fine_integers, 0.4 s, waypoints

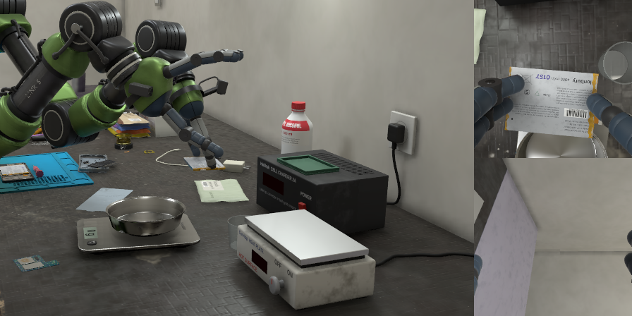R 847 -170 299, 98 13 -17, 17 2 99, 126, tips 0 -75 145, 12 74 147, -12 74 147. L 715 66 155, 23 26 -94, 61 -79 -7, 61, tips 0 39 145, 12 -34 147, -12 -44 147. Camera 1222 -1068 461, -35 90 -24, 93 37 2
84722,-17025,29924,12627,14391,12185,12610,0,-7492,14531,1151,7369,14671,-1152,7369,14671,71483,6602,15495,-27743,-9290,-4524,6109,0,3943,14480,1152,-3371,14661,-1152,-4380,14670

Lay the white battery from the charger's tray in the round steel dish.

84706,-17051,29927,12625,14390,12183,12610,0,-7422,14605,1152,7360,14675,-1151,7360,14675,63048,-1192,10553,-28517,-7165,-4652,4648,0,3343,14420,1151,-3339,14656,-1152,-3569,14615
